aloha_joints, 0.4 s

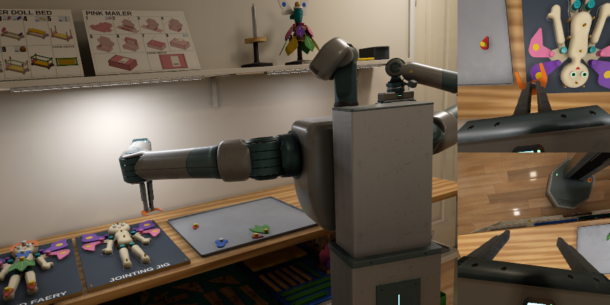R joints 127 72 -95 121 -64 109 -127, 419 -404 1112, 0 0 -100, 0 100 0, 128. L joints 82 60 -78 67 85 -93 28, 648 592 872, 0 -1 -100, -37 93 0, 13. Torso joints 633. Base. Camera -920 519 1356, 97 -18 -18, -19 -98 -8
[1.429, 1.056, -1.369, 1.171, 1.482, -1.615, 0.480, 0.11, 2.224, 1.253, -1.667, 2.104, -1.113, 1.908, -2.220, 1.00, 0.633, 0.000, 0.000, 0.000]

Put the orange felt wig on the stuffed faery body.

[1.444, 1.049, -1.356, 0.817, 1.455, -1.603, -0.112, 0.10, 2.222, 1.254, -1.668, 2.105, -1.115, 1.907, -2.221, 1.00, 0.634, 0.000, 0.000, 0.000]
